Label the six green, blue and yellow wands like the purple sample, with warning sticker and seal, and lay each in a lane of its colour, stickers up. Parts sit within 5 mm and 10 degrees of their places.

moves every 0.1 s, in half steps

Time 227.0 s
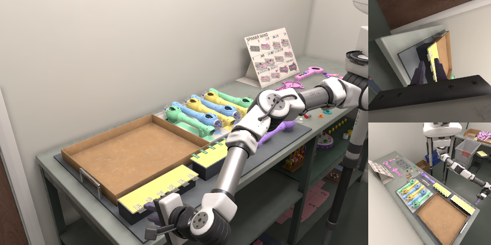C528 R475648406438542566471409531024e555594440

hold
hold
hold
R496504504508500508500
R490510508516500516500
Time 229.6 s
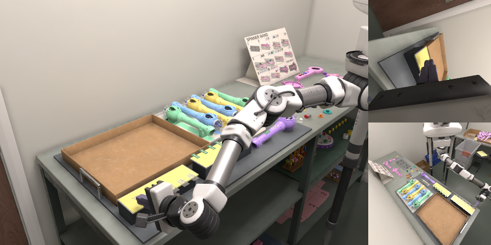C528 R469642413438542566472409531000e552589445

R508444550474500474500
R517468582482500482500
R525490608486502486500
R527504622490502488500
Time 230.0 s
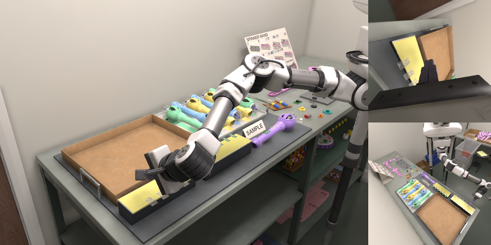C528 R472634428445560558459420544000e548575470

R529506624490502490500
R529504624490502490500
R529504624488500488500
R529504622488500488500
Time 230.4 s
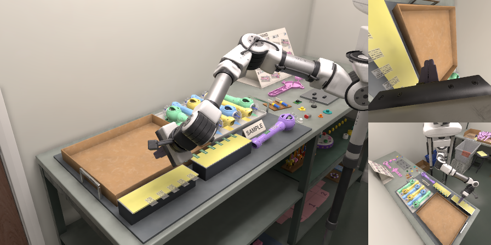C528 R478635451449567554454426549000e552568498

R529504622490502488500e541484618
R529504620490502488500e545510622
R527504620488500488500e553518620
R529504622488500488500e563508610
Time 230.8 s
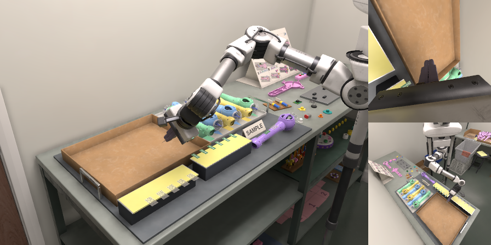C528 R485636480456577546448436556000e562568523

R529502622490502490500e569498595
R529502620490502490500
R529502620490500488500
R529504620488500488500
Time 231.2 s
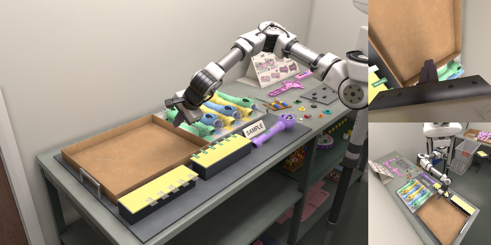C528 R492636506462583540443445561000e578567543

R529502620488500490500
R529502620490500490500
R529502620490500488500
R529504618488502488500
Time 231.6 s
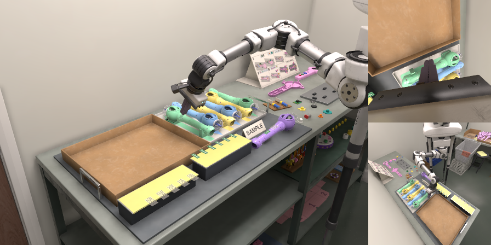C528 R498636532469589533439455565000e594568555

R527506612490502490500
R521522586492500492500
R512538552
R506532524498500498500
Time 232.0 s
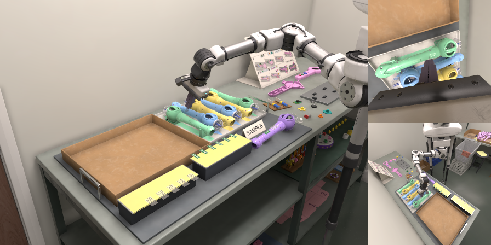C528 R503641550474593527437462568000e603572560

R502514508
hold
hold
hold
hold
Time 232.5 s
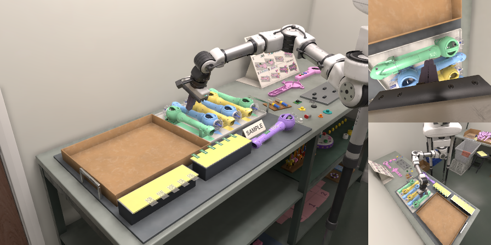C528 R503643551475593527437463568000e603573561

hold
R494510498
R490520498500500500526
R494516498
hold
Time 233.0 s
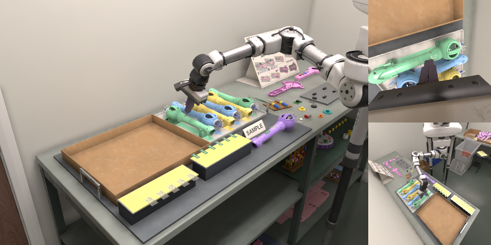C528 R502645551475593527437463568000e602575560

hold
R500500500
hold
R500502500498500498500
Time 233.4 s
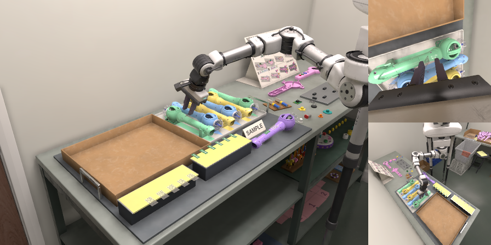C528 R502645551475593527437463568026e602575560

R502506498490500490500
R502514496480500482500
R502520494474500474500
R504522496470500472500
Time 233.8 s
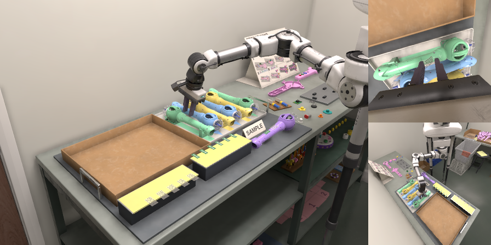C528 R502648550486598515434479572026e598578560

R502518496474498474500
R502518500480500480500
R500516500486500488500
R502516500492500494500
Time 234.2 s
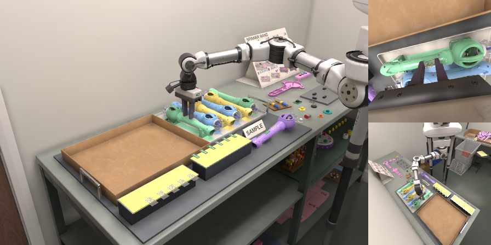C528 R503652550500600499432501573026e592584557

R502512500498500496500
R500510500
hold
hold
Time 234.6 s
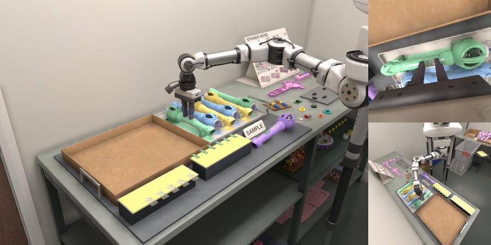C528 R503652550502600498432503573026e591585557

R502506498500500500505
hold
R502506496
hold
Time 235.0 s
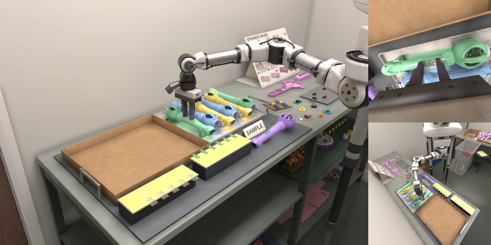C528 R503652549501600498432502573031e591585557

R502496500
R502488498
R506486494498500498500
R510490490496500496500
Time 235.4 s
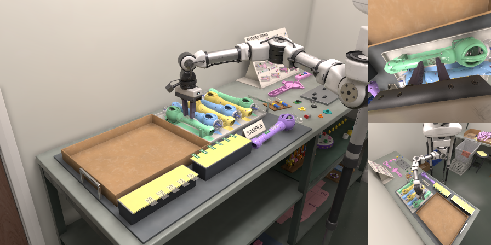C528 R504650548503600497432504573031e592584557

R510498490496500496500
R508504492496500496500
R506508496
R502508498
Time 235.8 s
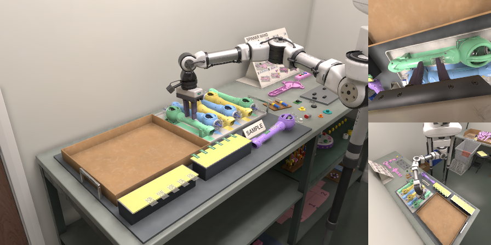C528 R505651547505600495432507573031e592584557

R500510500
R500510500
hold
hold
R500478500
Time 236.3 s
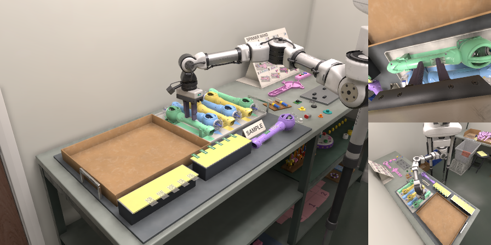C528 R505652547505600495432507573031e592585557

R500452494500500500493
R494446458508500508500
R487462420516500514500
R483482394520500518500
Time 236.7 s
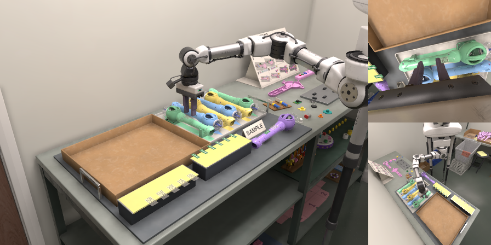C528 R504643539500600501432499573030e592578556

R483494386520500520500
R483500380520500522500
R481498380522500522500e454478462
R481498380522500522500e442482450
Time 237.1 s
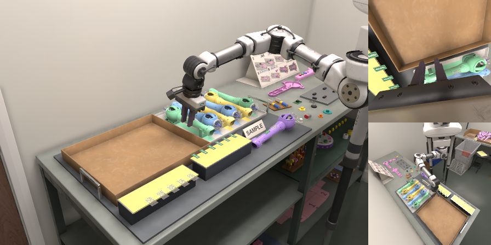C528 R500642513485597517434477571024e585572550

R481498382522500522500e438474438
R483498382520500522500e433478429
R483496380522500520500
R483496380522500520500
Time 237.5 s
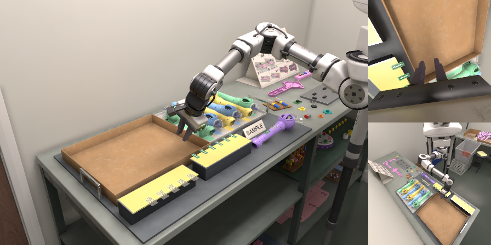C528 R496641488470590532439456566024e570567535

R481496380522500522500
R481496382522500522500
R483494380522500522500
R483494380522500522500
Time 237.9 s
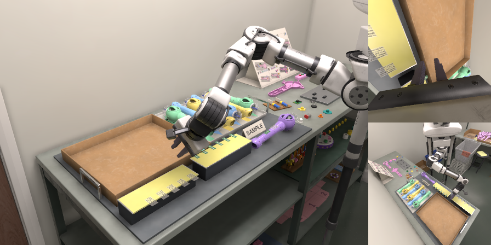C528 R492641465459579545446439558024e556567511

R483496378522498522500
R483496378522498520500
R485494378522500520500
R485494378522500522500
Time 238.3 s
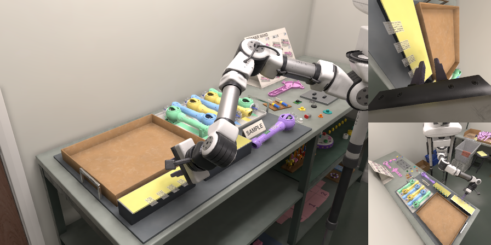C528 R488639436447562558458421545024e549571481

R485496380522498522500
R487510388520498520500
R487528404516498518500
R484548450510498510500
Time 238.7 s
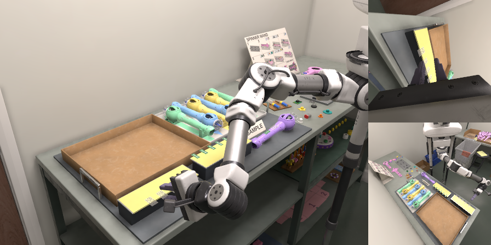C528 R485640415440546565468411534024e551582452

R482556494504500504500
R486538514
R494516508
hold
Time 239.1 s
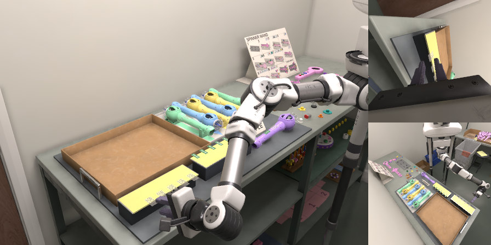C528 R482649412438542567472409531024e551588449

hold
hold
hold
hold
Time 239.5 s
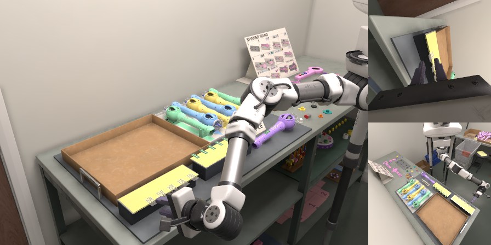C528 R482649412438542566471409531024e551588449

R496502504508498508500
R490506510516498516500
R486510514520498522500
R484508516520498522500
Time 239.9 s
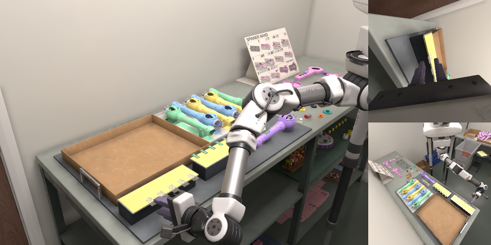C528 R480651415433527570482404520024e552591446

R482504518516498518500
R484502516512498512500
R490500510
R496500504
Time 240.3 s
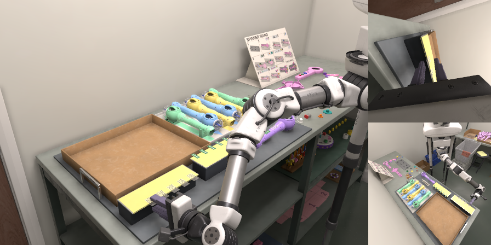C528 R477651417431517571489401513024e553594445

hold
R500500500500500500476
hold
hold
hold
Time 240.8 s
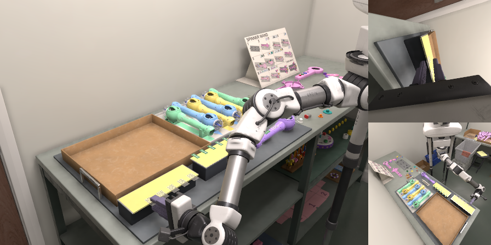C528 R477651417431517571489401513011e553594445

hold
hold
hold
hold
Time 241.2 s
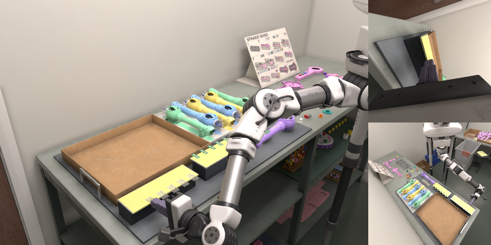C528 R477651417431517571489401513000e553594445

R498482502496500496500
R496464504488500488500
R494450508472500472500
R494446512458502458500
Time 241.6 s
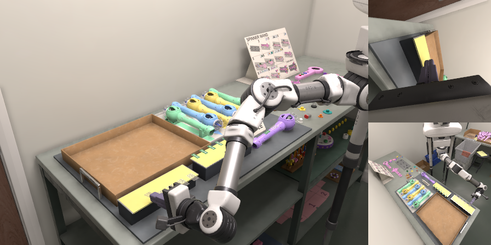C528 R477645418433531568479405523000e551586451

R500442526458512460500
R510448548464526468500
R523472580462546472500
R531494608458564474500
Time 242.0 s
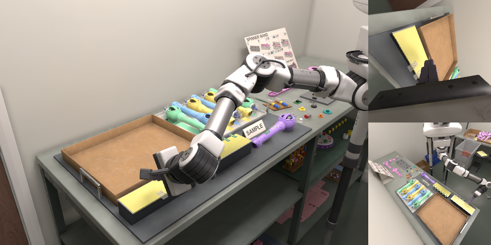C528 R479635428457565563465424555000e549575467

R535508620458572480500e495494600
R537510620460574486500e501490606
R535508618462574492500e509492616
R533506616464574498500
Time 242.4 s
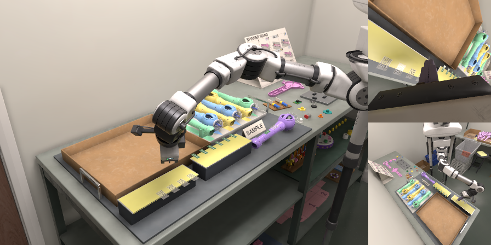C528 R487636453496586551497449586000e549574490

R529506616470574502500
R529504616476574504500
R527504616482572506500
R525502616486572506500
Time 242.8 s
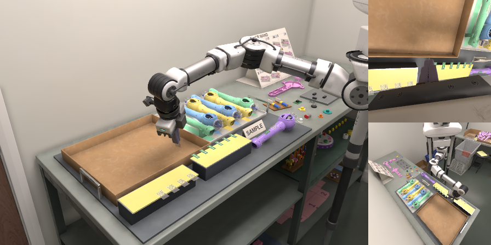C528 R493637478515594530545467583000e556574515

R525502616490572506500
R525502616494572504500
R525500616498572502500
R523500616500574498500
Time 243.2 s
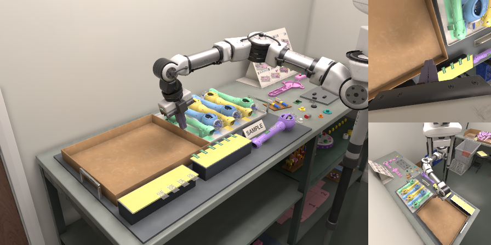C528 R498637503523596514583473549000e566574533

R523500618502574496500
R523500618502572494500
R523498616502570494500
R523500614502572492500
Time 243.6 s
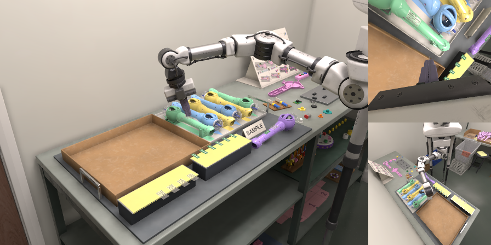C528 R504637528530595500595470499000e574575543

R523500614500572492500
R521500614498572494500
R519500616498572494500
R519504610498568494500
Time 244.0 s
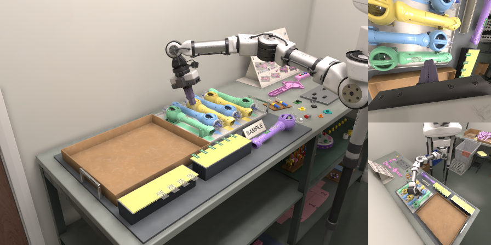C528 R508637552530593481580464451000e579579548

R513522580498550496500
R508538548500530498500
R502530520500514500500
R500514506
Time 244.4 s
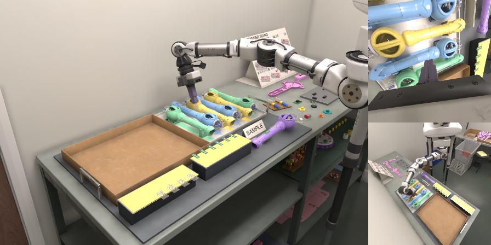C528 R511642565526593472563462432000e580584549

hold
R500500500
hold
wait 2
R498510500500498500500
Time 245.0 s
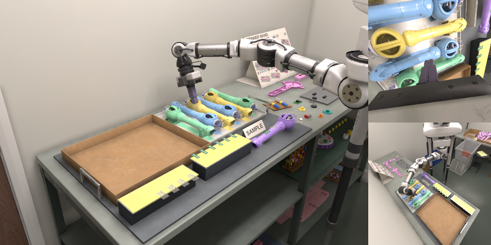C528 R511643565525593472563462432000e580584549

R494520502500498500526
R496516500
R498506500
hold
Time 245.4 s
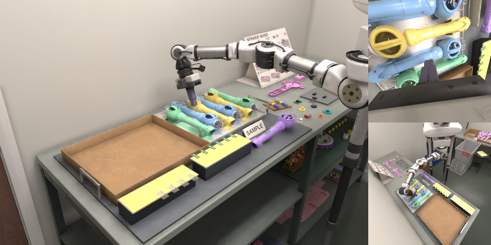C528 R510645565526593473564462433000e579586549

hold
hold
R500502500502500502500
R498508502510500510500
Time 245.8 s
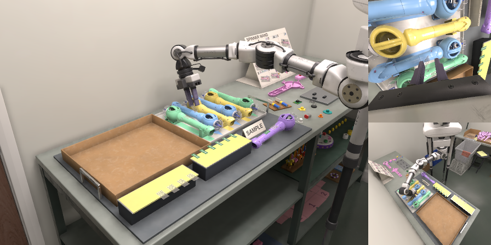C528 R510646565525593473564463433026e579586549

R496514504520500518500
R498518504528500526500
R498518504530500530500
R498518502524500526500
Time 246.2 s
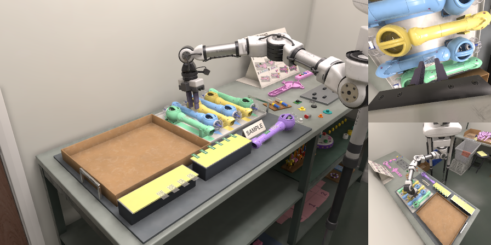C528 R509649566509599491568487428026e592579557

R500518500518500520500e542492522
R500518500512500514500
R498516500508500508500
hold
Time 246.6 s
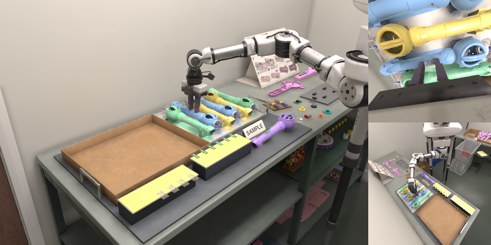C528 R509652566498600502569502427026e599578560

hold
R500508500
hold
R498508500500500500505
R498508502
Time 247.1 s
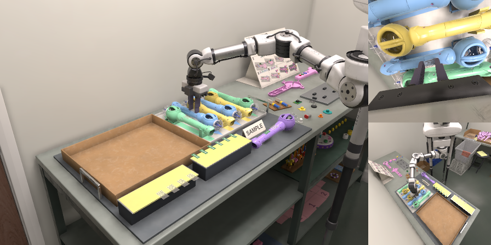C528 R509652566498600502569503427026e599578560

R496508504
hold
R496506502
R500498500
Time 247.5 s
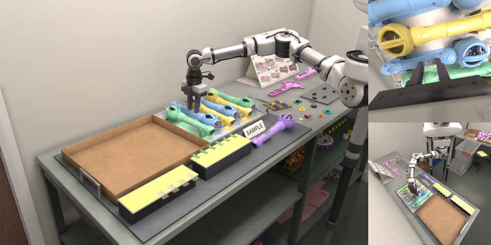C528 R509652566498600502569503427031e598578560

R498488502
R494486506502500502500
R490490510504500504500
R490500510504500504500
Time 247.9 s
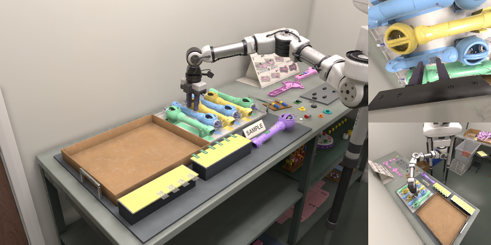C528 R507650568496600504569506427031e598577559

R490506508
R494508506502500502500
R498508502
R502510500
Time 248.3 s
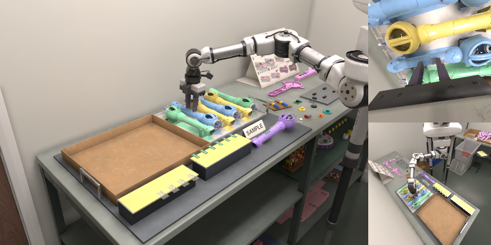C528 R506652569495600505569507428031e598578559

R500510500
hold
hold
R500478502
R500452494500496498493
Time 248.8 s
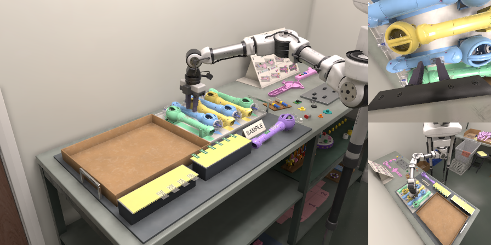C528 R506651569495600505569507428031e598577559

R500446456496474494500
R499462410490450488500
R497482384490436484500
R497496374490430482500
